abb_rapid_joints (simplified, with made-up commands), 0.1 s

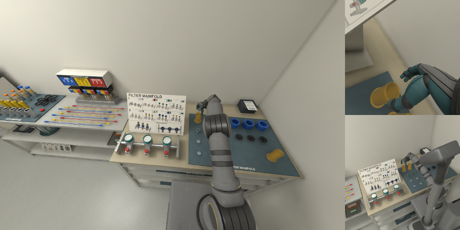R joints -13 56 -26 66 58 36 -56, 672 29 920, 0 0 -100, 94 33 0, 58, tips 13 4 104, 18 74 106, 3 75 105. Torso joints 577. Base. Camera 20 168 1550, 68 8 -73, 11 -99 0
MoveAbsJ [-12.9,55.9,-26.1,66.0,58.4,36.0,-56.3], v10, fine, tool0;
g_MoveTo 57.6;
Set_thumb [13.1,4.1,104.2];
Set_index [18.1,74.1,105.7];
Set_middle [3.2,74.6,105.1];
Set_torso [577.1];
Set_base [0.0,0.0,0.0];

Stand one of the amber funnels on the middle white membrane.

MoveAbsJ [-12.0,57.2,-24.1,67.0,59.8,33.5,-58.9], v80, fine, tool0;
Set_thumb [13.3,4.5,104.6];
Set_index [18.0,73.5,105.7];
Set_middle [3.2,75.0,105.8];
Set_base [-0.1,0.0,0.0];
